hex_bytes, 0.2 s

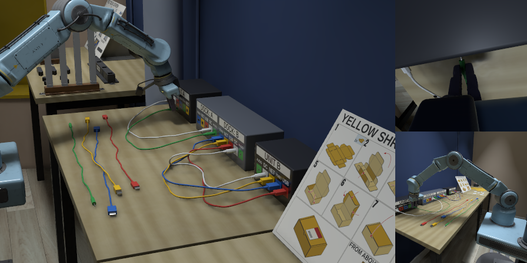R -85 560 1927, 25 96 9, 34 0 -94, 8. Base. Camera 608, 0 32 95, 100 0 0

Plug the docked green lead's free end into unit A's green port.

81E7FF807800800800FFF800800800
